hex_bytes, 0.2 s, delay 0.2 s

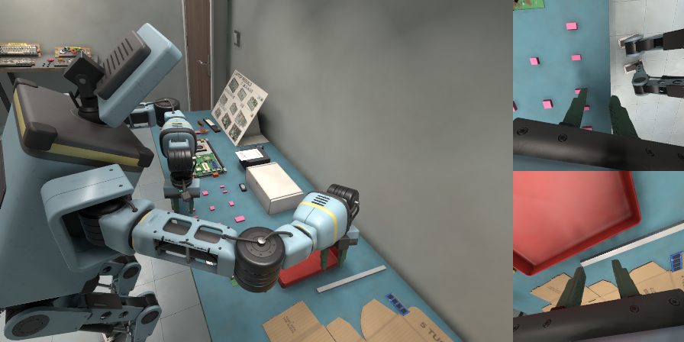R 282 636 456, 5 95 -30, 99 0 17, 42. L -193 648 649, -1 100 0, -99 -1 -14, 35. Base. Camera 713, 5 58 81, 100 -9 0

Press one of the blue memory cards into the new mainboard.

8008008008008008009DC800800800800800800AE17CB74682C
